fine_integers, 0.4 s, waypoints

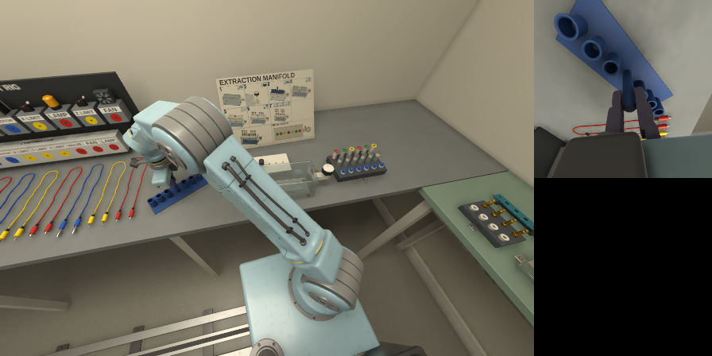R 503 393 69, 0 0 -100, -100 7 0, 15. Base. Head -15 52. Camera 13 165 608, 60 -16 -79, -26 -97 0
50329,39286,6928,-21382,23015,43,1495,0,0,0,-2620,9058

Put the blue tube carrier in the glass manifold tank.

50212,38885,10198,-21337,23063,44,948,-1,15,-2,-2616,9059
